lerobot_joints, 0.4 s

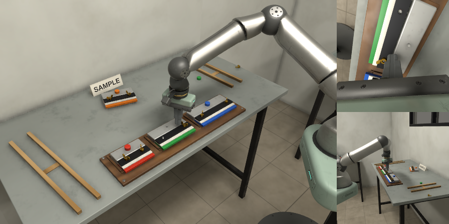R joints 47 62 69 95 -62 69 -37, 591 -46 61, 0 0 -100, 96 -27 0, 0. Torso joints 535. Camera 481 813 768, 13 -78 -61, -99 -17 0
{"j1.pos": 47.2, "j2.pos": 62.3, "j3.pos": 68.5, "j4.pos": 95.1, "j5.pos": -62.0, "j6.pos": 68.6, "j7.pos": -37.0, "grip.pos": 0, "t1.pos": 534.9}

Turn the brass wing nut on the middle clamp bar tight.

{"j1.pos": 52.5, "j2.pos": 61.0, "j3.pos": 69.8, "j4.pos": 100.6, "j5.pos": -62.9, "j6.pos": 67.2, "j7.pos": -36.8, "grip.pos": 0, "t1.pos": 534.9}
